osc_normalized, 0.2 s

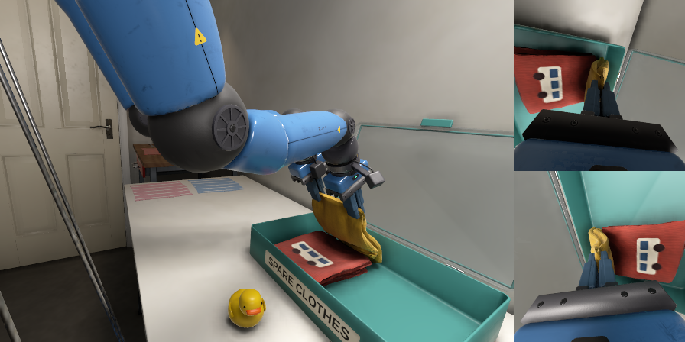R 645 -60 962, 50 1 -87, -87 0 -50, 8. L 645 67 961, 50 1 -87, 87 1 50, 8. Base. Camera 156 -409 1169, 50 84 -22, 87 -50 6

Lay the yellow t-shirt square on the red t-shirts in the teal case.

[-0.036, 0.000, -0.046, 0.000, 0.000, 0.000, 0.86, -0.040, 0.000, -0.050, 0.000, 0.000, 0.000, 0.88, 0.000, 0.000, 0.000]
